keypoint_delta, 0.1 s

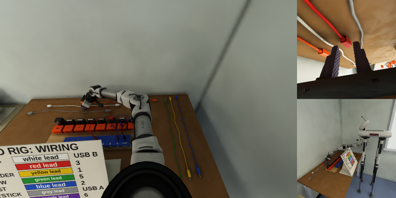R -477 650 543, -66 75 5, -7 0 -100, 26. Base. Camera 1476, 0 72 69, 100 0 0

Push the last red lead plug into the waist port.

R506514499490490502490490502
